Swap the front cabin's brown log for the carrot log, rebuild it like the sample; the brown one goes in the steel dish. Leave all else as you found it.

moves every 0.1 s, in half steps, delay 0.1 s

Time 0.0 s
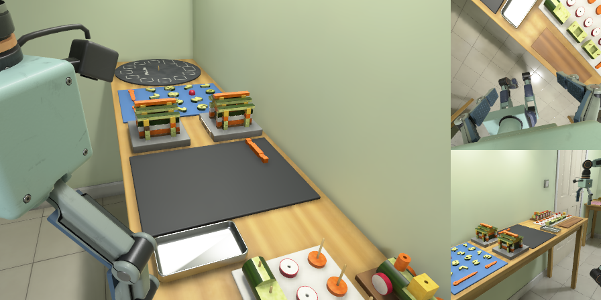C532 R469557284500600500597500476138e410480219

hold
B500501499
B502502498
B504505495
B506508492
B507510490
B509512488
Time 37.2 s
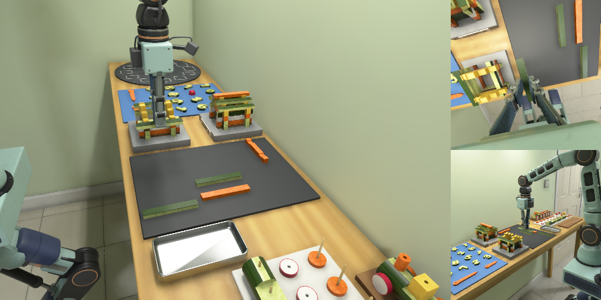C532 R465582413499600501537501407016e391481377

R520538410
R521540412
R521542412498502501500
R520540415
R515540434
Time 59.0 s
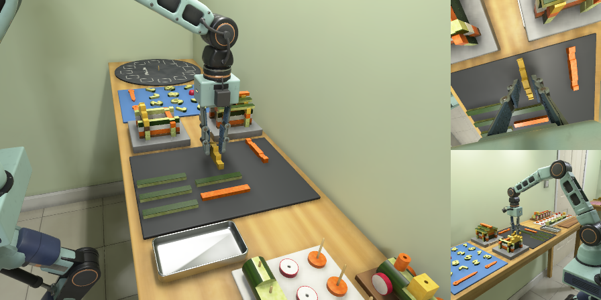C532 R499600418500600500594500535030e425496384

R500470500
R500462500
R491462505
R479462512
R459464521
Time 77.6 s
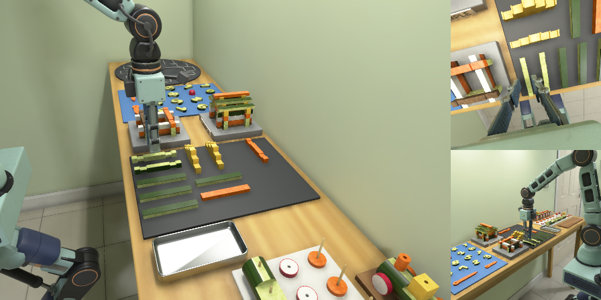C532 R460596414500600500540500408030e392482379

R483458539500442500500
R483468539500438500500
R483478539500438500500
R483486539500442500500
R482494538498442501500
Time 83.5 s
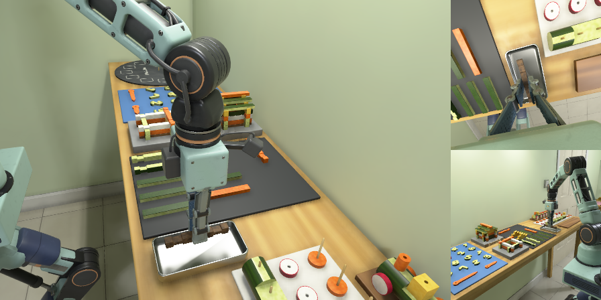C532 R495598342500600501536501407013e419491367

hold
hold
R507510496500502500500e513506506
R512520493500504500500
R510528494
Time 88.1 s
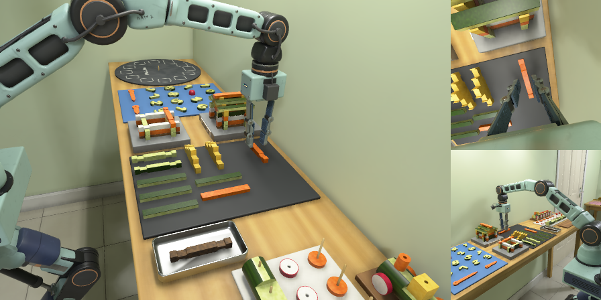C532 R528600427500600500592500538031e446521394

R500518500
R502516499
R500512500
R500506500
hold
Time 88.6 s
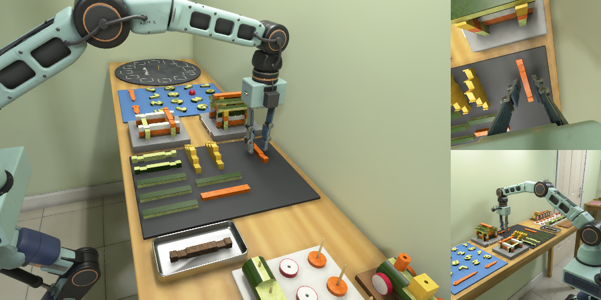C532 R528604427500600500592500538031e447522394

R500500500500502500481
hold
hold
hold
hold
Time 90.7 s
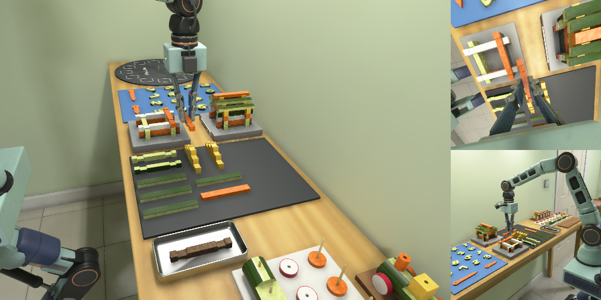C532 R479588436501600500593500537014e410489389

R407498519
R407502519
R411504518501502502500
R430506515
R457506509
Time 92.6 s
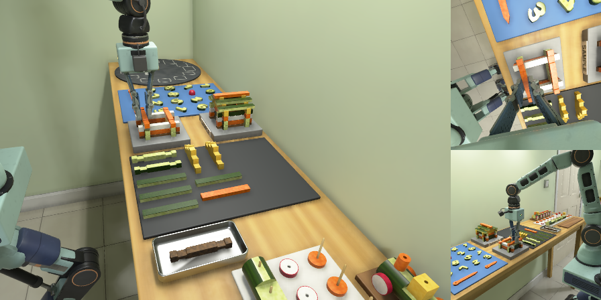C532 R448590442500600500593500536014e393482385

R500510500
hold
hold
R500502500500500500516
hold
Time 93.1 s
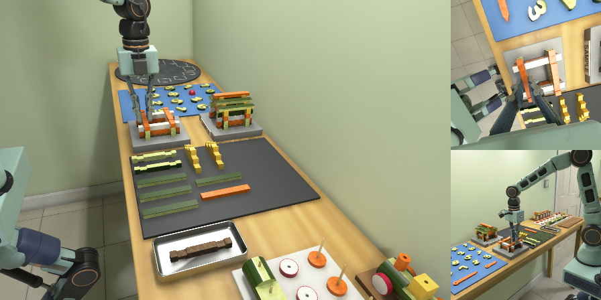C532 R448593442501600500593500536014e394483385

hold
hold
hold
hold
R500488500
R500472500
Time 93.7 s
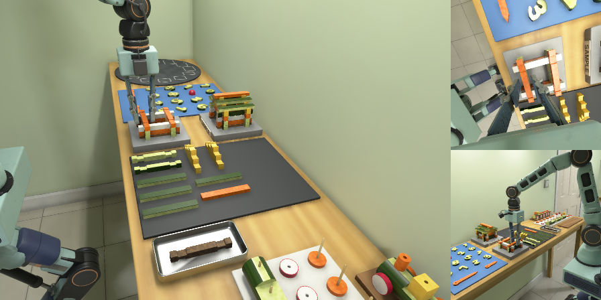C532 R448593442501600500593500536030e394483385

R501464497500504500500
R504468491500514500500
R510474481500530500500
R513480467500548500500
R515488462500558500500
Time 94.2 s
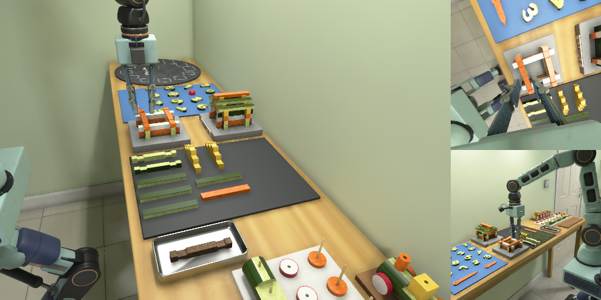C532 R448585441501600500596499528030e390482383

R517494461500562500500
R517498461500562500500
R518502462500558500500
R518506462500560500500
R517512461500560500500
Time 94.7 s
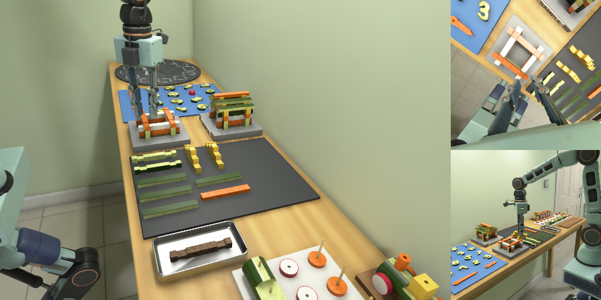C532 R453583429500600500595499468030e388481379

R517516461500558500500
R518520462500558500500
R517528461500560500500
R515536462500560500500
R513540467499552498500
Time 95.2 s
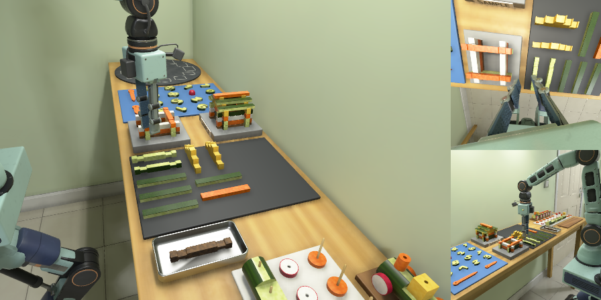C532 R458588419500600500562500422030e389481378

R511540475499538498500
R508536486500522500500
R503532494
R500522500
R498510501
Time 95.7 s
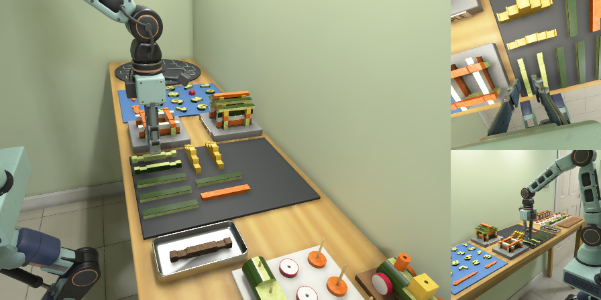C532 R461598413500600500535500406030e394482380

hold
hold
hold
R500514500
R498526501
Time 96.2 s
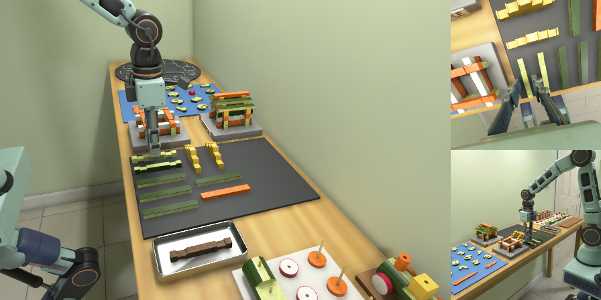C532 R460600413500600500536500407030e394482380

R501520502
R500508500
R500502500
hold
R500500500500502500481
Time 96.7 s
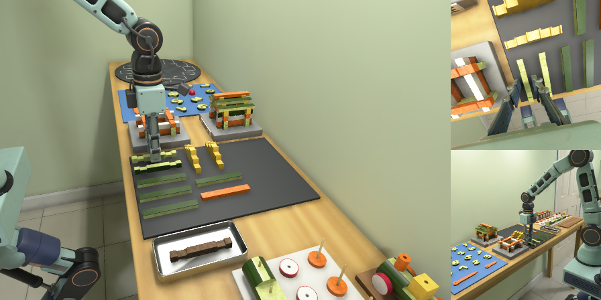C532 R460604413500600500536500407030e396483381

hold
hold
hold
hold
hold
R500482500
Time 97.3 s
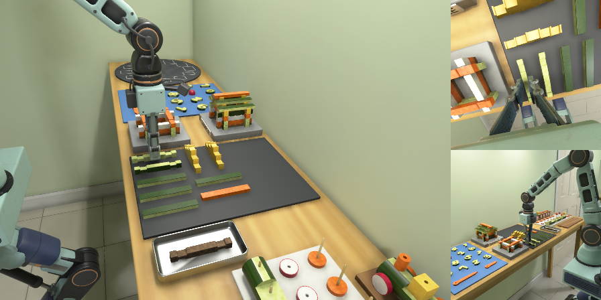C532 R460604413500600500535500406014e396483381

R499462503
R497450518
R493446536
R489446562
R484450585500498500500
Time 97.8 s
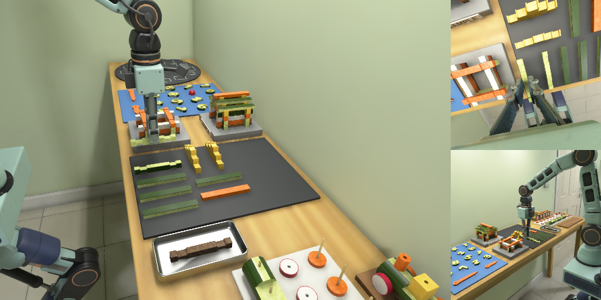C532 R459592419500600500535500406014e392481380

R482464598
R483478599
R482490598
R482498593502500499500
R487504574
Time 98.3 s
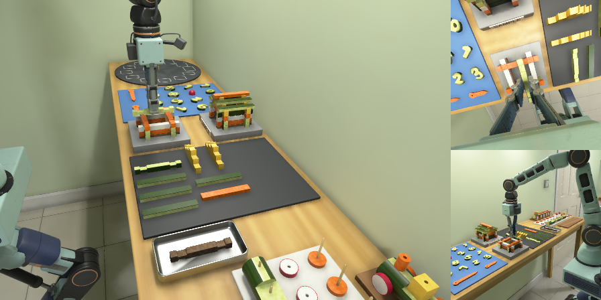C532 R454585445500600499536499407014e395483387

R492508546
R497510523
R499510507
hold
hold
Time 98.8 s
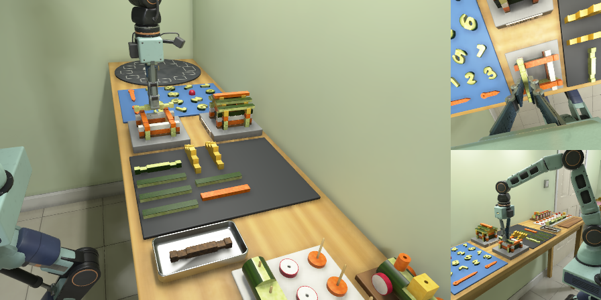C532 R453587454500600500536500407014e398485392

hold
hold
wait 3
R500504500500498500500
R498508501
R498512501
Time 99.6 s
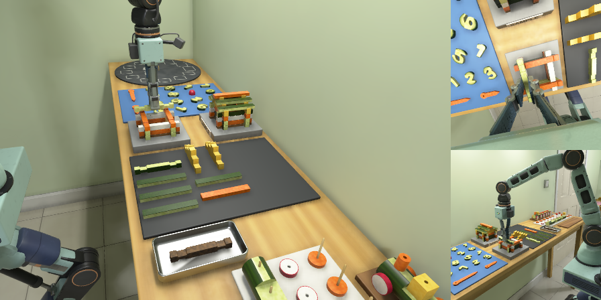C532 R453587454501600500536500407014e398485392

R500514500498500501500
R500514500
R500510500
hold
hold
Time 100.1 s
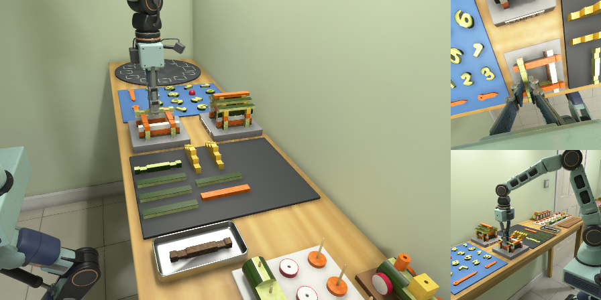C532 R452590454500600500537500407014e399486393

R500502500500500500516
hold
hold
hold
hold
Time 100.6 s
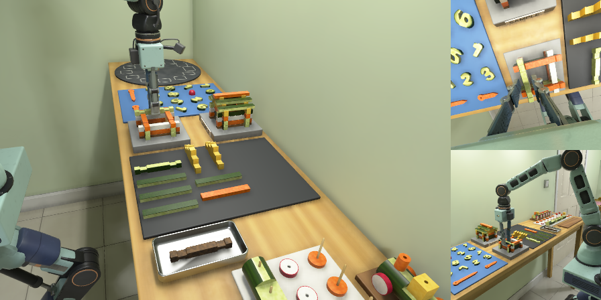C532 R452591454500600500537500407030e399486393

hold
R500490500
R500472500
R502468492
R506476474
R512490449
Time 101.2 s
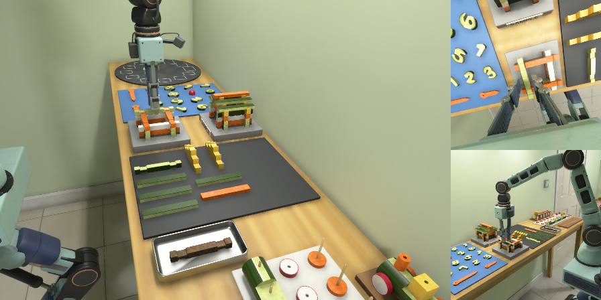C532 R453586454500600500537500407030e398485392

R519500420
R523510404
R525516398500502500500
R523522399
R523528399
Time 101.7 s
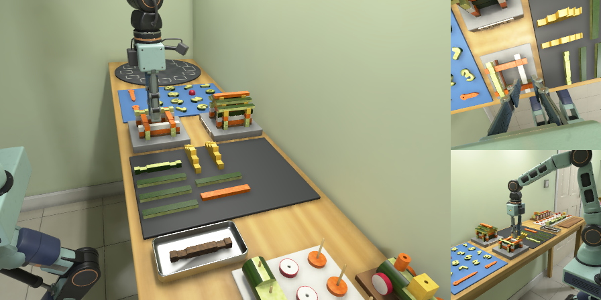C532 R458587432500600500536500407030e393482383

R525530398
R524532401
R520530417
R514530439498502501500
R508526466
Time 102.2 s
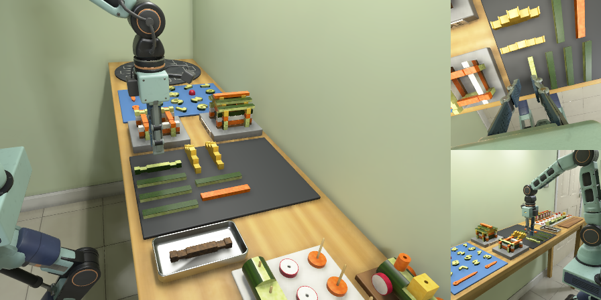C532 R464594408500600500536500407030e393481378

R504522486
R501516497
hold
hold
hold
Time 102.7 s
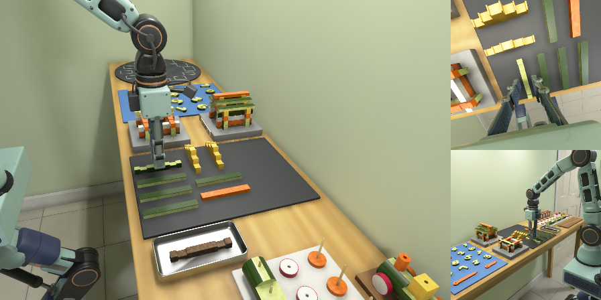C532 R465600401500600500535500406030e395482378

R500514500
R500526500502500499500
R501520502
R498508501
R498502501
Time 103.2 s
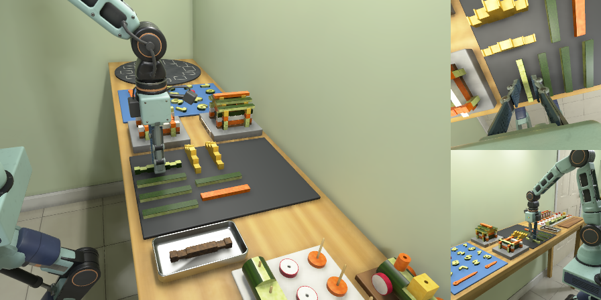C532 R465604401500600500535500406030e397483378

R500500500
R500500500500500500481
R500500500
hold
hold
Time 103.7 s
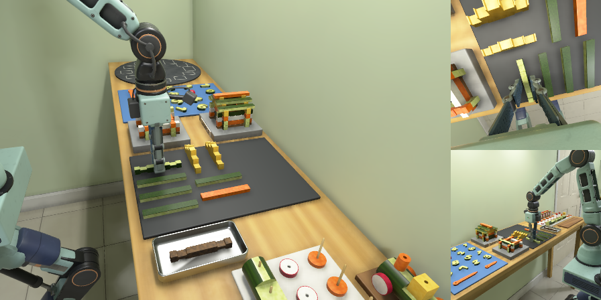C532 R465604401500600500535500406017e397483378

hold
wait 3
R500486500
R499474503
R497464515
R495458531
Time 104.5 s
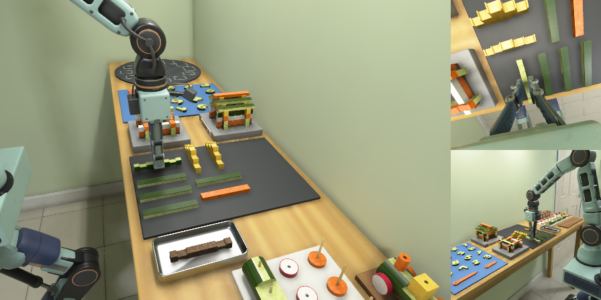C532 R465601402500600500535500406013e396482378

R492456555
R488456576
R484460585500498500500
R484466585500498500500
R487476586
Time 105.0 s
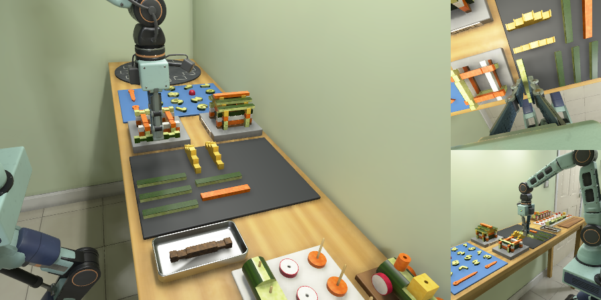C532 R463591415500600500535500406013e392482380

R488488583
R490498563
R493502541
R497504518
R499506505
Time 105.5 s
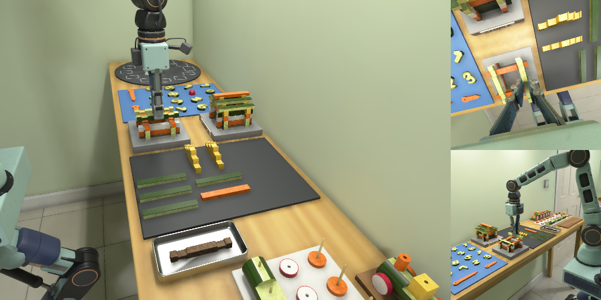C532 R459586437500600500536500407013e396483385

hold
hold
hold
hold
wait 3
R502504499500498500500
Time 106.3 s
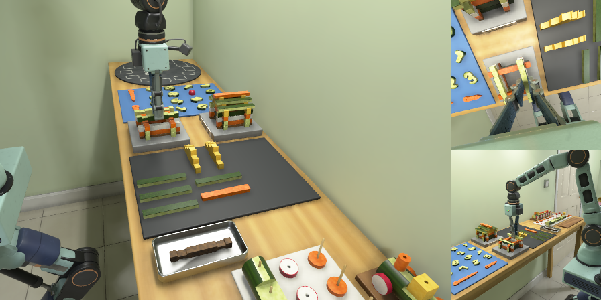C532 R459587437500600500536500407013e396483385

R502508499
R502514499
R500516500
R500512500
R500508500
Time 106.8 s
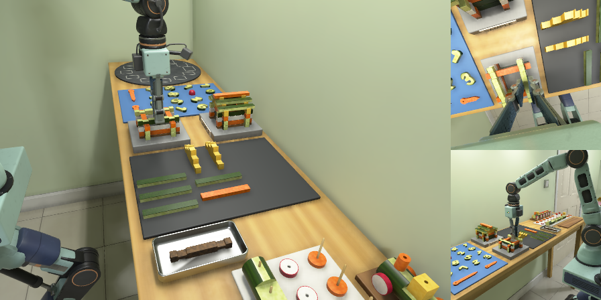C532 R459590437500600500537500407013e397484386

R500504500
hold
hold
R500500500500500500516
hold
hold
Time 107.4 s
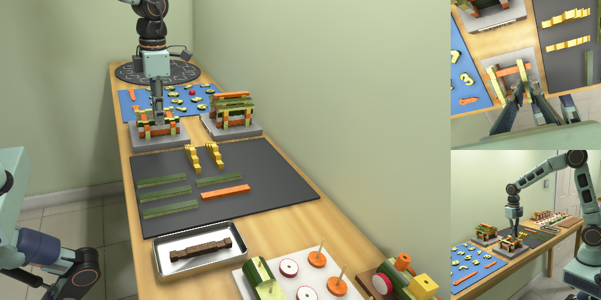C532 R459591437500600500537500407017e397484386

hold
hold
hold
R500490500
R500474500
R505466497500494500500
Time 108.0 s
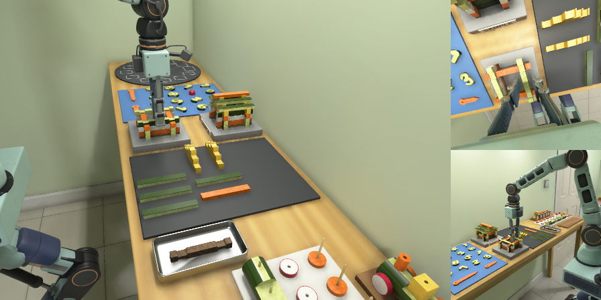C532 R459590437500600500537500407030e397484386

R510472490498482501500
R521484481498464501500
R532494470500446500500
R538500462500434500500
R540504461500430500500
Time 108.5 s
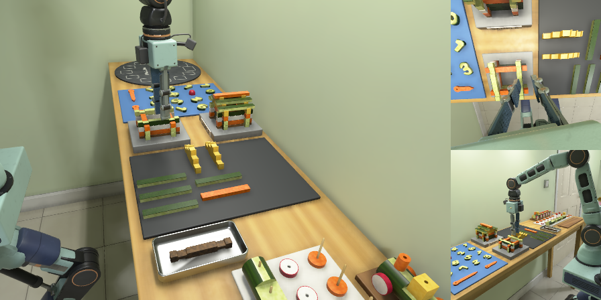C532 R464584433500600500559500420030e397483384

R540510461500430500500
R540512461498430501500
R542514460498428501500
R541518463500430500500
R540520461499430498500
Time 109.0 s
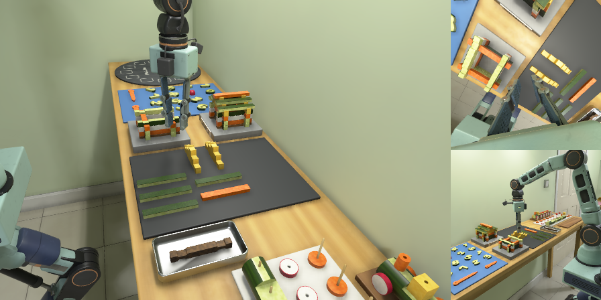C532 R475586423499600500597501474030e403485382

R540518461499430498500e523510496
R536516466500438500500
R524516477500458500500
R513514486499474498500
R504512495
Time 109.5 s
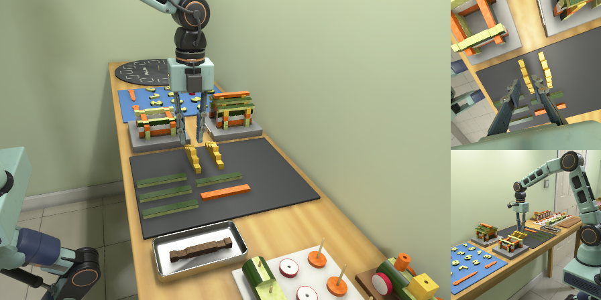C532 R485591413500600500595500531030e410488380

R502508499
hold
hold
hold
R498512501
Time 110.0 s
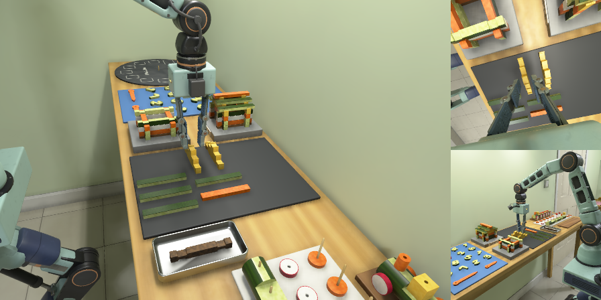C532 R485593413500600500593500535030e411488380

R497526499
R499530498501500502500
R502528499
R500518500
R500508500
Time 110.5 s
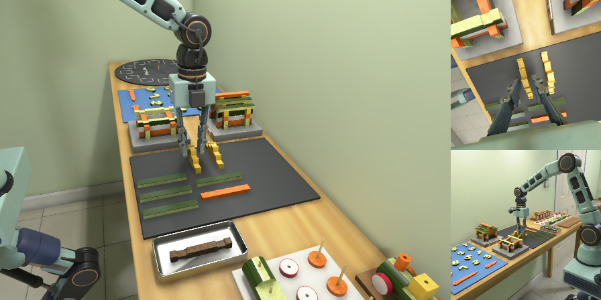C532 R485599412500600500594500535030e413489381

hold
hold
R500500500500500500481
hold
hold
hold
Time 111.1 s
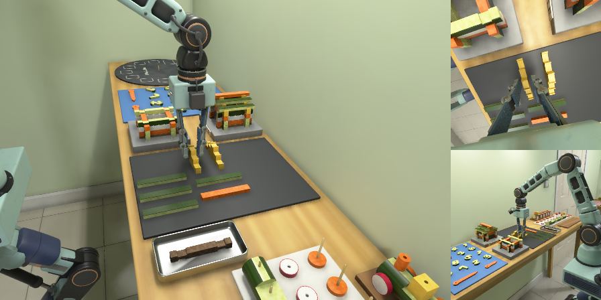C532 R485600412500600500594500535022e414489381

hold
hold
R500480500
R497458502
R487444510
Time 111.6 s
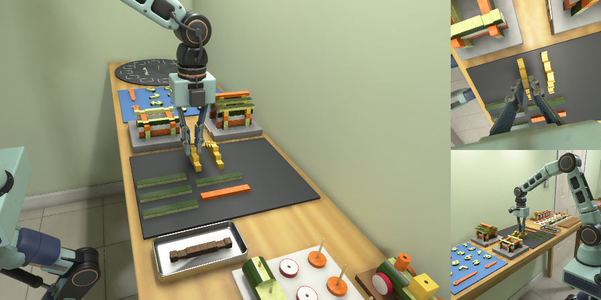C532 R485597412500600500594500535014e413489381

R473438522
R453438538
R436444550
R430456559
R430470559500500500500
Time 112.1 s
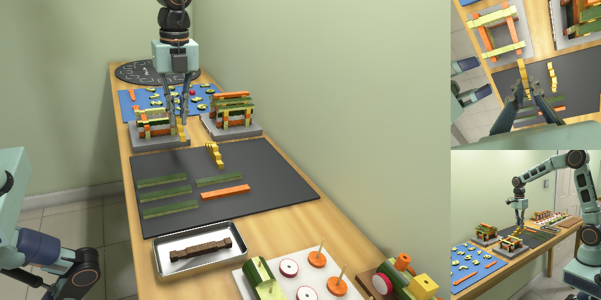C532 R473581422500600500594500535014e402484380

R429484557
R431494556
R429502557
R434506554
R448510541
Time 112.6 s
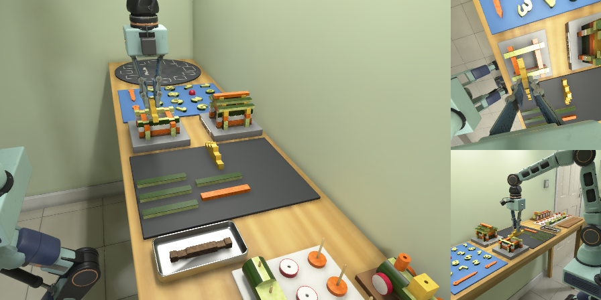C532 R454579438501600500594500535014e392482381

R467512528
R485512513
R496508505
R500504500
hold
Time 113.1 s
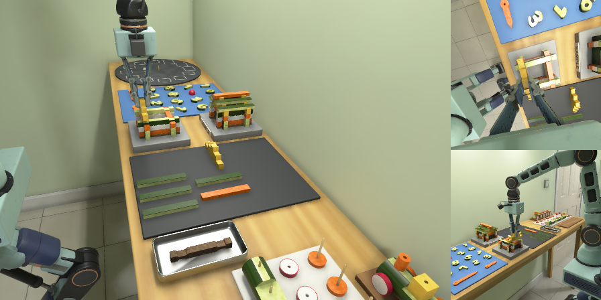C532 R447581443500600500594500535014e391482382

hold
R502500499
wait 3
R499504498500498500500
R499508498
R501512497500498500500
R502514499
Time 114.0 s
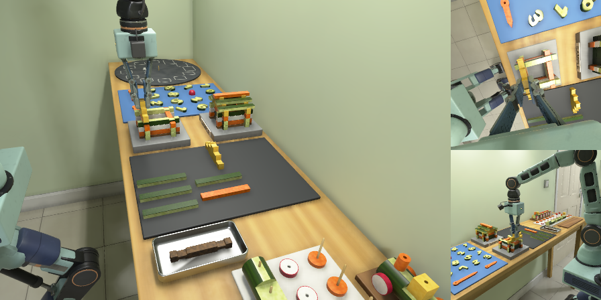C532 R447582442500600500593500536014e391482382

R500512500
R498508501
R500504500
hold
hold
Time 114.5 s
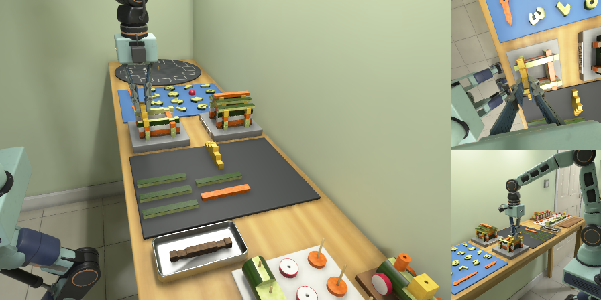C532 R447585442500600500593500537014e392482383

R500500500500500500516
hold
hold
hold
R500492500
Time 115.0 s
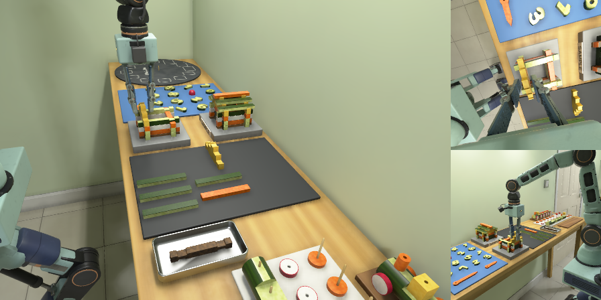C532 R447585442500600500593500537030e392482382

R500480500
R500468500
R500466500
R505470497
R515480494
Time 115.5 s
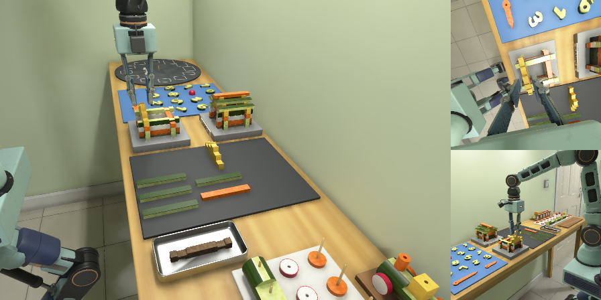C532 R448578442500600500593500537030e390481381

R531494485
R549504477
R569510468
R586516460
R596522454500502500500
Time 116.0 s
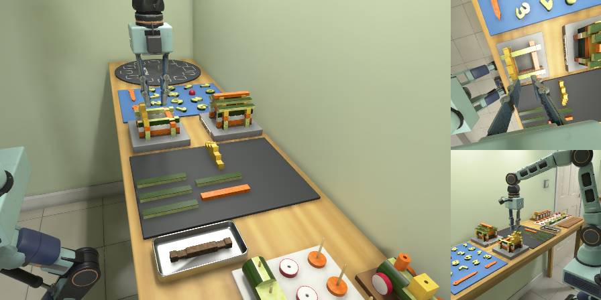C532 R461578436500600500593500537030e394483382

R600524452
R598526453
R598530453
R589530458
R576530464
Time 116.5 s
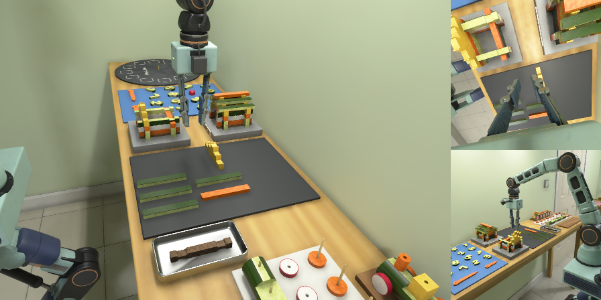C532 R487585423499600500593501536030e412489383

R556528473
R538524483
R521520493
R507518496499502498500
R502512499
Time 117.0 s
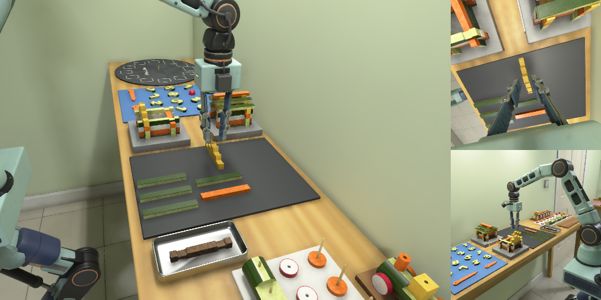C532 R499592418499600500593500536030e423495383

hold
R498500501
hold
hold
R500512500
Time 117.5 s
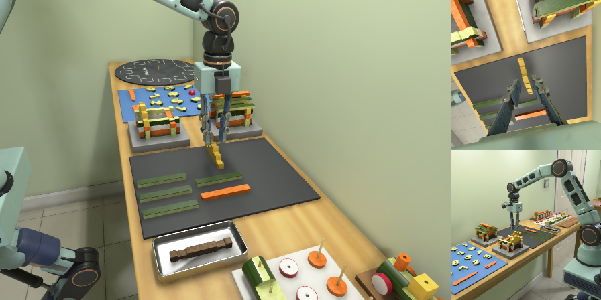C532 R499593418500600500594500535030e423495384

R500526500
R500532500
R499528498
R499518498
R500508500
